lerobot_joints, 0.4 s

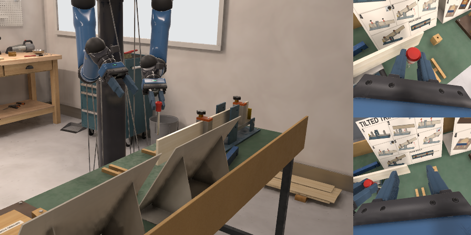R joints 13 22 102 25 -81 153, 682 -264 338, 72 26 -64, 34 -94 0, 60. L joints -36 24 85 -18 -61 -158, 647 -115 260, 74 -20 -64, -26 -97 0, 27. Torso joints 842. Base. Camera 1902 -824 634, -81 51 -28, 53 85 3
{"right_j1.pos": 13.5, "right_j2.pos": 22.0, "right_j3.pos": 102.3, "right_j4.pos": 25.2, "right_j5.pos": -80.6, "right_j6.pos": 152.9, "right_grip.pos": 64, "left_j1.pos": -35.6, "left_j2.pos": 23.7, "left_j3.pos": 84.7, "left_j4.pos": -18.0, "left_j5.pos": -61.5, "left_j6.pos": -157.7, "left_grip.pos": 28, "t1.pos": 841.9, "forward.pos": 0.0, "left.pos": 0.0, "turn_left.pos": 0.0}

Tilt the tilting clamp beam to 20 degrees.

{"right_j1.pos": 13.7, "right_j2.pos": 22.2, "right_j3.pos": 101.8, "right_j4.pos": 25.4, "right_j5.pos": -80.4, "right_j6.pos": 152.7, "right_grip.pos": 64, "left_j1.pos": -35.7, "left_j2.pos": 24.0, "left_j3.pos": 84.0, "left_j4.pos": -18.2, "left_j5.pos": -61.3, "left_j6.pos": -157.6, "left_grip.pos": 18, "t1.pos": 841.9, "forward.pos": -58.8, "left.pos": 63.3, "turn_left.pos": 2.5}
